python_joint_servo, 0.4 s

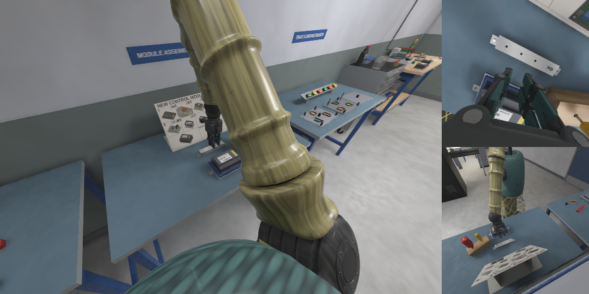R joints 139 4 -28 114 31 -32 -51, 620 -481 950, 0 1 -100, -2 -100 -1, 24. Torso joints 658. Base. Head -43 42. Camera 112 -59 1513, 54 -51 -67, -68 -73 0
arm.servo_j([2.429, 0.078, -0.497, 1.985, 0.541, -0.551, -0.890])
arm.gripper.move(0.024)
torso.move(0.658)
base.move(0.000, 0.000, 0.000)
head.move(-0.751, 0.734)

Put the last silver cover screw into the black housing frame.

arm.servo_j([2.321, 0.129, -0.552, 1.807, 0.557, -0.625, -0.805])
head.move(-0.749, 0.734)
